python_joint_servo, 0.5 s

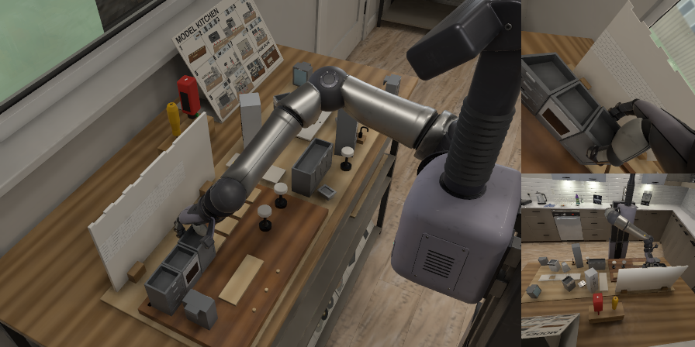R joints 103 9 61 90 -116 -60 94, 540 86 112, -1 1 -100, 100 0 -1, 49, tips 12 10 105, 19 72 106, 5 72 105, -8 36 47. Torso joints 827. Base. Camera 43 622 993, 37 -62 -69, -88 -48 -4
arm.servo_j([1.803, 0.149, 1.067, 1.564, -2.027, -1.043, 1.646])
arm.gripper.move(0.049)
arm.move_thumb(0.012, 0.010, 0.105)
arm.move_index(0.019, 0.072, 0.106)
arm.move_middle(0.005, 0.072, 0.105)
arm.move_ring(-0.008, 0.036, 0.047)
torso.move(0.827)
base.move(0.000, 0.000, 0.000)

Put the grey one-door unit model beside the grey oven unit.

arm.servo_j([1.794, 0.143, 1.059, 1.552, -2.034, -1.034, 1.650])
arm.gripper.move(0.034)
arm.move_thumb(0.011, 0.024, 0.103)
arm.move_index(0.019, 0.065, 0.106)
arm.move_middle(0.005, 0.064, 0.104)
